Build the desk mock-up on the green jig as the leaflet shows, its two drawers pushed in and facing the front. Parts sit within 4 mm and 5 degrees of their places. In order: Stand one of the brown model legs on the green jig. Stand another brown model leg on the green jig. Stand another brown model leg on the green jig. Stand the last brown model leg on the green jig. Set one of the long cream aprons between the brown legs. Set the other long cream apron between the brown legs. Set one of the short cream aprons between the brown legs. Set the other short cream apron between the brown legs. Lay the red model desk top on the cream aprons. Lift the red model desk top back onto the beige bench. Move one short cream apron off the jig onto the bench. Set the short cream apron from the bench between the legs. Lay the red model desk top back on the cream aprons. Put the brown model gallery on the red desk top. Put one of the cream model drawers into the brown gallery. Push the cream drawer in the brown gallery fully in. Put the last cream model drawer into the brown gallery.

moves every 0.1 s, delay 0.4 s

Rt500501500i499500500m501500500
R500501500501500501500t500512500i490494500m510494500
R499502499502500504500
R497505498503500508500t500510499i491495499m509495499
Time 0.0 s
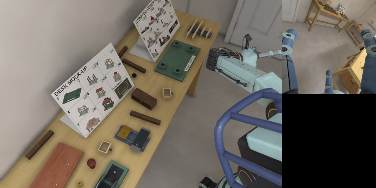C553 R629687435592528527531490405142t500418647i571541647m429541647e602643341

R494507497505500512500t500507499i491495499m509495499
R492509497507500514500t500506500i490495500m510495500
R491511497508500516500t500505500i490494500m510494500
R490511497508501516500t500506500i489494500m511494500
R489511497508501516500t500507500i490494500m510494500
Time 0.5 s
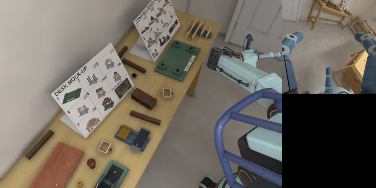C553 R627689434589536529531498405118t500432646i558533647m442533647e603643339

R488511498508501516500t500508500i490494500m510494500
R488512498508502517500t500509500i490494500m510494500
R487511499508503517500t500509500i490494500m510494500
R485512499508503516500t500509500i490494500m510494500
R484512499508503515500t500511500i495497500m505497500
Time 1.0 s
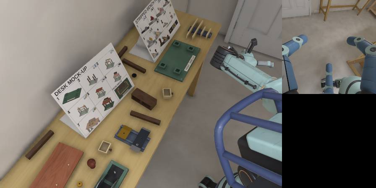C553 R620697433574558535526524406084t500444647i541524647m459524647e606642333

R483513499508504516500t500512500i496497500m504497500
R482513499508505516500t500512500i496498500m504498500
R481513500508505516500t500502500i495497499m505497499
R479513500507505516500t500510497i483490494m517490494
R478513499507506516500t500504499i496497499m505497499
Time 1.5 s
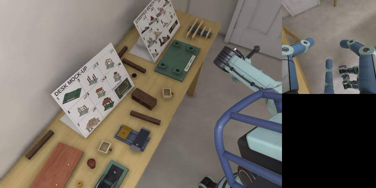C553 R611704432557572540509543410057t500461647i531517647m469517647e608642328

R477513499507506516500t500513497i489494496m511494496
R475513499506506516500t500499502i508505503m492505503
R475513499505507516500
R474513499505507516500t500495502
R473512499505507516500
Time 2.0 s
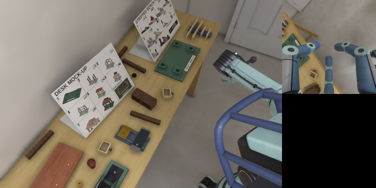C553 R600711432540580545487554417034t500471645i520511644m481511644e609642326

R473511499505507516500
R472511498504508516500
R471511498503508517500
R471510498502508517500
R472509499501509516500
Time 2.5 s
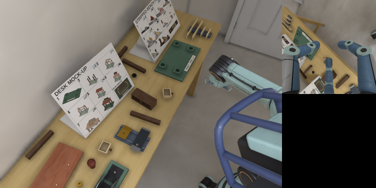C553 R583718431520585549457553427047t500468647i527516647m473516647e611642327

R471508499501509515500
R472508499500509515500
R471508498499509516500
R471508498498509516500
R471509497497509516500
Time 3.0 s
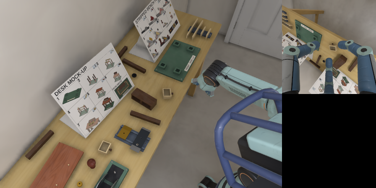C553 R568723430505587549434540437047t500468647i527516647m473516647e610642330

R472510497497509516500
R473510496497509516500
R473510494496509515500
R474511493496509515500
R474513493496509515500
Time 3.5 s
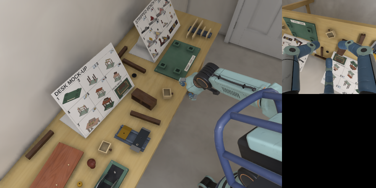C553 R552728429488588546415515449047t500468647i527516647m473516647e608642334

R475513491496510515500
R475513490495510515500
R475513490495509515500
R474514490495509514500
R473514489495509514500
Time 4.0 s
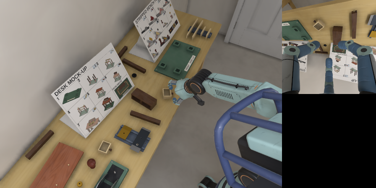C553 R536735424470585543407484468047t500468647i527516647m473516647e606642338

R474513489496509514500
R479510491497507512500
R486507493497504508500
R492503496498502504500
hold
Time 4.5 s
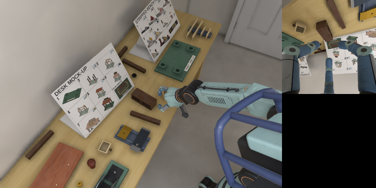C553 R523741419458580543410460486047t500468647i527516647m473516647e602643343

R499500500500500501500
R500500500
hold
hold
B503501502
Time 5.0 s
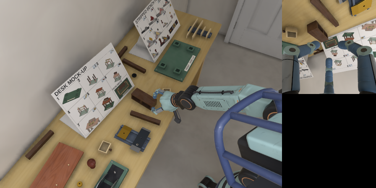C553 R519743417453578542413452491047t500468647i527516647m473516647e601644344

B512505508
B524510516
B536514523
B545518529
B552522534
B556523536
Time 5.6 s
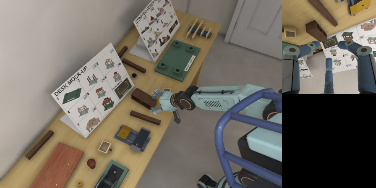C553 R515743417452577541413452489047t500468647i527516647m473516647e596644346

B558524538
B557524538
B554523536
B549521532
B542518527
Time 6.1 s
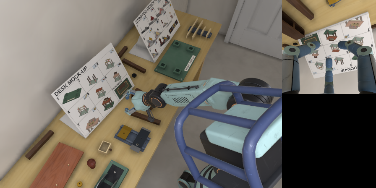C553 R478743415448578535415452479047t500468647i527516647m473516647e566644355

B533513522
B521508514
B509504507
hold
hold
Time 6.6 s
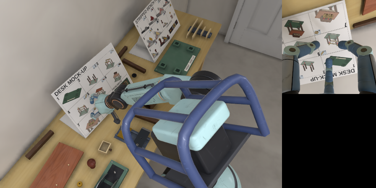C553 R439743408444578528418453468047t500468647i527516647m473516647e538644359

hold
hold
hold
hold
R495499496498501499500
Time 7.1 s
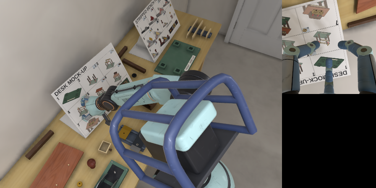C553 R437743407443578528419452467047t500468647i527516647m473516647e536644359

R488498492496501499500
R477498484492503497500
R468497477489504496500
R462498474488506495500
R459501474488507495500
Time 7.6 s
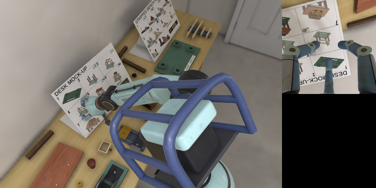C553 R435743406444579526418452469047t500468647i527516647m473516647e535644360

R456506477489509494500
R456511482490510494500
R455515486491511494500
R455519488491512494500
R457522490492513494500
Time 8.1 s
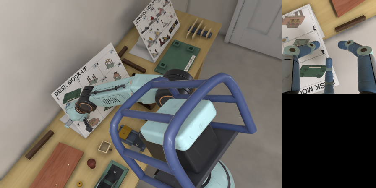C553 R414743392456589515410457490047t500468647i527516647m473516647e518649364

R459523490494514494500
R461524490495515494500
R464525490495515494500
R467526491496514494500
R470525492497514495500
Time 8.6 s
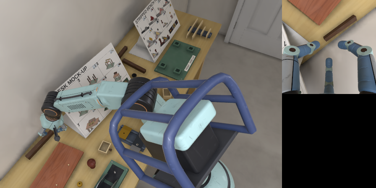C553 R393753385470595509406468516047t500468647i527516647m473516647e490666366

R475522493497513496500
R480520494498511497500
R486515496499508498500
R492509498499505499500
R497504499
